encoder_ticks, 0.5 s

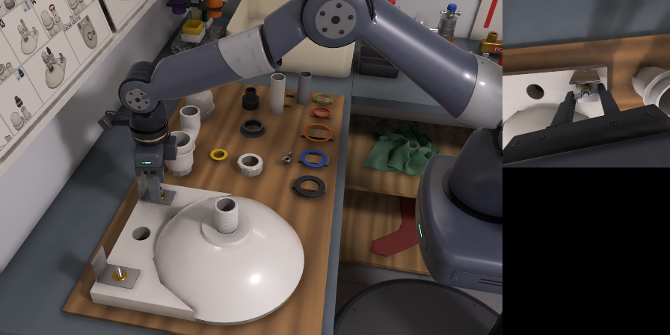R joints -7 68 45 0 67 -6, 681 77 829, 0 0 -100, 22 -98 0, 41. Torso joints 490. Base. Camera 364 744 1494, 14 -75 -65, -98 -21 2
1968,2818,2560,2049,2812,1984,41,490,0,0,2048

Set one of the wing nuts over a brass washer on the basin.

1967,2817,2562,2048,2812,2314,56,490,0,0,2048
